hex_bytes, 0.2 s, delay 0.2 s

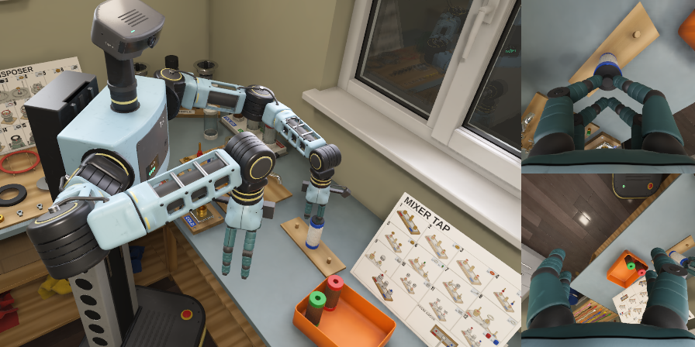R 16 660 588, 0 100 0, 17 0 98, 112, tips 19 -66 131, 19 66 131, -19 66 131, -19 -66 131. L 235 924 957, 1 100 0, -21 0 -98, 11, tips 18 13 129, 19 -14 130, -19 -6 130, -19 6 130. Base. Camera 1061, 5 63 78, 100 -8 0

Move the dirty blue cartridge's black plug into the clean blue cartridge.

8008008008008008000008008008008008008008008008008008008007F67FB7288008008009698008AA80D80075680E80073280D8008CE80D800800800
